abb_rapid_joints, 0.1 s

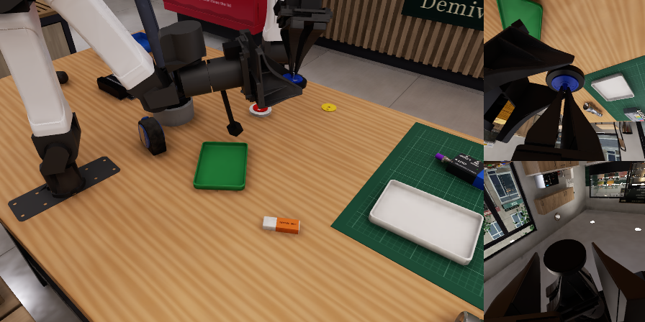R joints 60 1 150 -68 94 -3, 291 77 168, 55 83 11, -83 56 -5, 75. L joints 41 -3 92 66 86 0, 292 84 196, 28 -34 -90, 68 73 -7, 6. Camera 663 -411 482, -55 54 -64, 70 71 0
T_ROB_R: MoveAbsJ [60.3,0.8,150.3,-67.7,94.0,-3.1], vmax, fine, tool0;
T_ROB_R: g_MoveTo 74.7;
T_ROB_L: MoveAbsJ [40.6,-2.9,91.5,65.6,85.5,-0.3], vmax, fine, tool0;
T_ROB_L: g_MoveTo 5.7;

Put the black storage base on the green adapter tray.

T_ROB_R: MoveAbsJ [60.5,-0.5,151.2,-67.7,94.1,-3.1], vmax, fine, tool0;
T_ROB_L: g_MoveTo 0.0;
